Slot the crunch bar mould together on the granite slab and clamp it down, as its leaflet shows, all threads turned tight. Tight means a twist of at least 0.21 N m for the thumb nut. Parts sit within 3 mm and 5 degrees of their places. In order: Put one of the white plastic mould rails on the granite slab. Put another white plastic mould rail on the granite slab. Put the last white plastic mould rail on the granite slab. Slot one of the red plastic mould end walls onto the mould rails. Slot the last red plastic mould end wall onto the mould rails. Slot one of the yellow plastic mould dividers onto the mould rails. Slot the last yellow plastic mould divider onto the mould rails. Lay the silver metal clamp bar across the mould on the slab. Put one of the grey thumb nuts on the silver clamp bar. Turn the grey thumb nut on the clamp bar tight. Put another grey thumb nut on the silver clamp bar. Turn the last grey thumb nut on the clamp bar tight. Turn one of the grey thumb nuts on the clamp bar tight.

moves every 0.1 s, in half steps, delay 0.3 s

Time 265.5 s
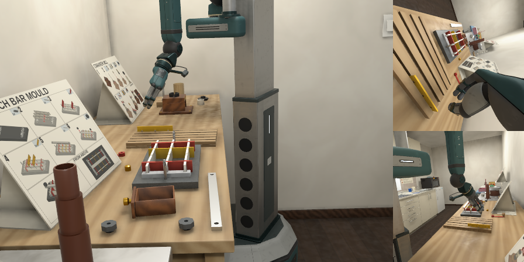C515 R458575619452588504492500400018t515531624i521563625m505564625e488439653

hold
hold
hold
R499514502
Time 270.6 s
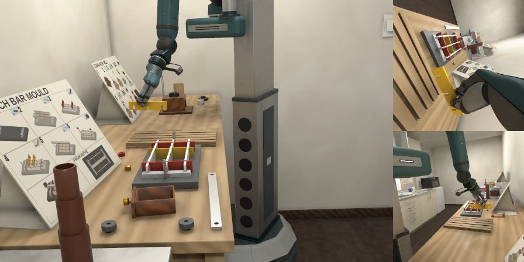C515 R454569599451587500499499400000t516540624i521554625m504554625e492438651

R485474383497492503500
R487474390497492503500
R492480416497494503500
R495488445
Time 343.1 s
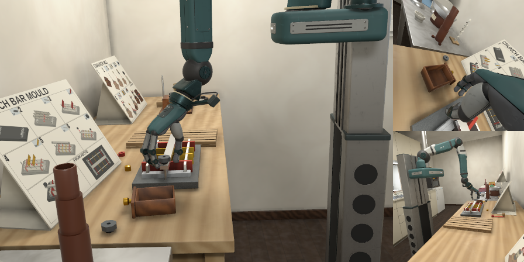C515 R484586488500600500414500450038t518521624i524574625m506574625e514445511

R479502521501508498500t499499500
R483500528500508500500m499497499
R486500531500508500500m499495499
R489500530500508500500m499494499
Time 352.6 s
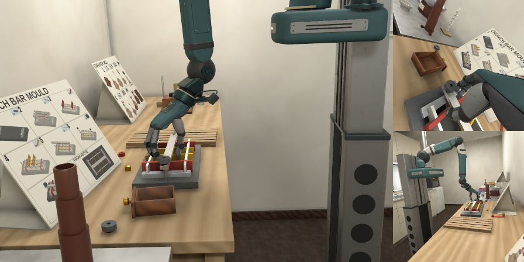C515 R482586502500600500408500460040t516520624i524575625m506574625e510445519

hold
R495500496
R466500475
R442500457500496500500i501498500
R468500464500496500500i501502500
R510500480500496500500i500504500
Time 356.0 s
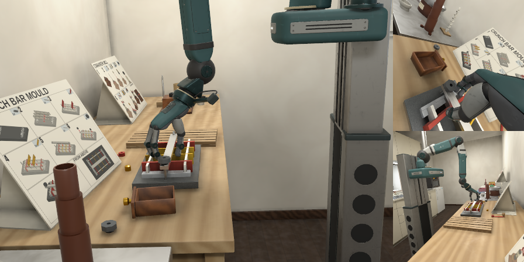C515 R482586503500600500408500460039t515519624i524573625m506574626e510446519

R468498461500494500500i500502500
R510498480500494500500i500503500
R526498486500494500500
R524500479500494500500
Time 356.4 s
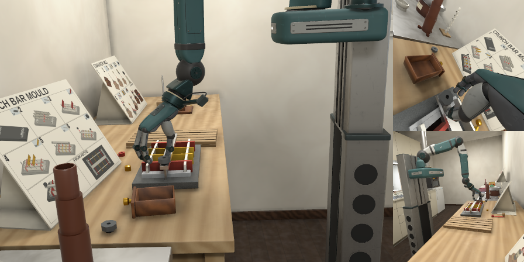C515 R475586497500600500409500458038t515519624i524571625m506574626e510446518

R515500473500494500500t503500500
R507500471500494500500
R498500469499494502500
R501500472500494500500
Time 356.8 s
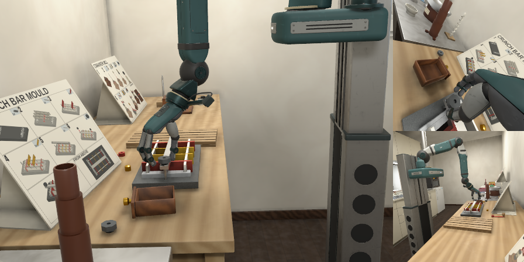C515 R479586493501600500411501454040t514519624i524574625m506574626e512446514

R534500495500496500500
R565500520500498500500t499501500
R538498523
R492500515500504500500t499500500
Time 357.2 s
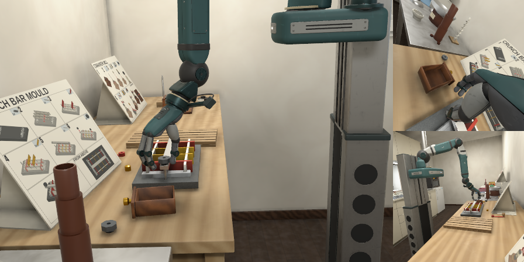C515 R480586487500600500413500450040t516519624i524574625m506574626e514446511

R475502513500506500500m500500499
R477500520500508500500m499500499
R481500528500508500500
R485500529500508500500
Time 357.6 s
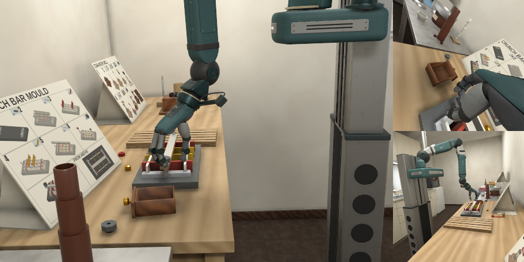C515 R486586491500600500413500451040t515519624i524574625m507575626e514446511

R489500530500508500500m499497499
R494500532500508500500i500499500
R502500534500506500500m500499500
R511500533501506498500i499496500
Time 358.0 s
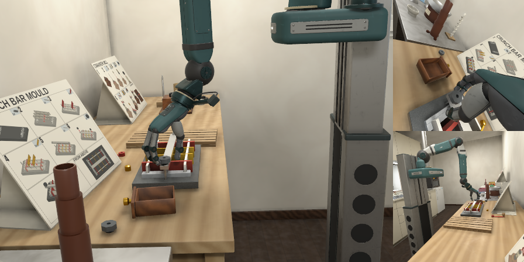C515 R482586496500600500410500456041t515519624i524576625m506575625e512446515

R510500522i499494500
Ri499492499
hold
Ri500495499
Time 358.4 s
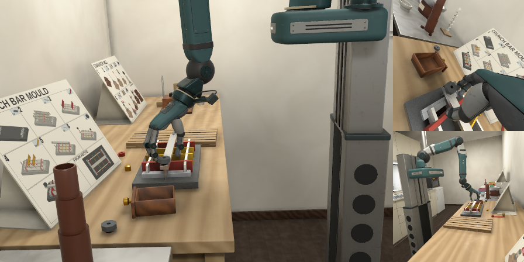C515 R482586501500600500408500460042t515519624i524579626m506574625e510446518

hold
Ri500496500
hold
Ri501496500
R495500496
R466500475499498502500
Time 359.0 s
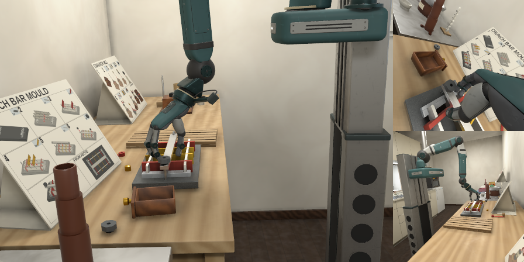C515 R483586503501600500408501460040t515519624i523574625m506574625e510445519

R442498454499496502500
R466498460499494502500i500501500
R508498478500494500500i500503500m500501500
R524498484500494500500i500504500
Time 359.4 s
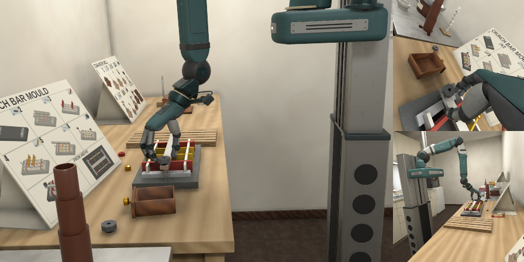C515 R478586499500600500409500459038t515519624i524570625m506574625e510446518

R523500480499494502500t504501500
R515500473499492502500
R508500470500492500500t504502500
R498500469500494500500t502503500
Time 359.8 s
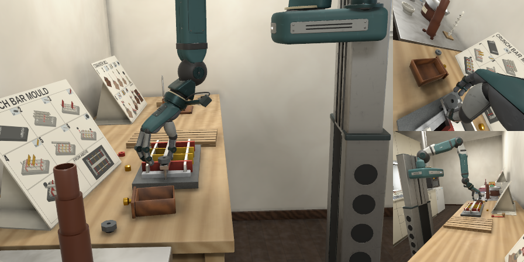C515 R477586495500600500410500456041t512518624i524573625m506574625e512446515

R500500473500496500500
R535500496500496500500t500503500
R565500520500496500500t499501500
R538498523500500500500t499499500
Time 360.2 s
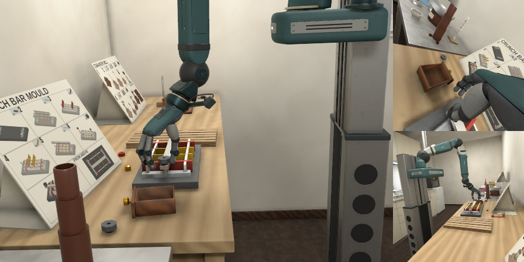C515 R479586488500600500413500451041t517519624i524574625m506575625e513447512

R495500514500504500500t499499500
R477502514500506500500t499499500
R477500520500508500500m500499500
R483500525500508500500
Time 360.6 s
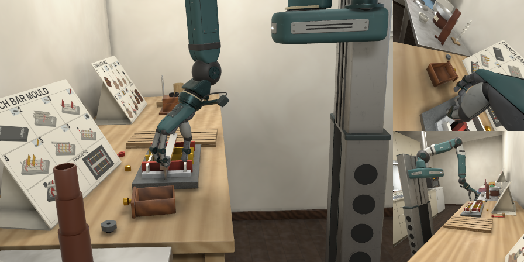C515 R487586490499600500414499449039t516520624i524574625m506575625e514446510

R486500528500508500500m500497500
R491500529500508500500
R495500530500506500500
R502500531500506500500i499497500m499500500
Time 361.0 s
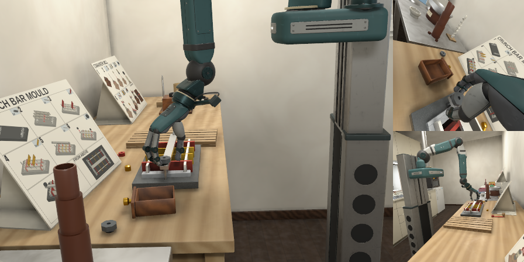C515 R483586494500600500411499454041t515520624i524575625m507576625e513446514

R508500533500506500500m500501500
R507500522i498493499
Ri499492499
R503500503i499493499
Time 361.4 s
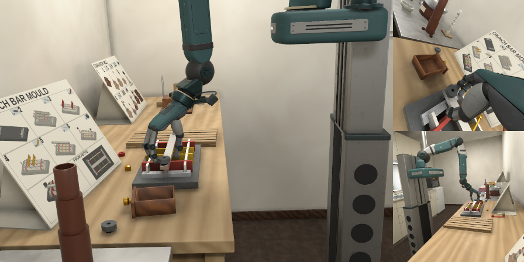C515 R482586500499600499409499459042t515520624i525579626m506574625e511446517

hold
hold
hold
hold
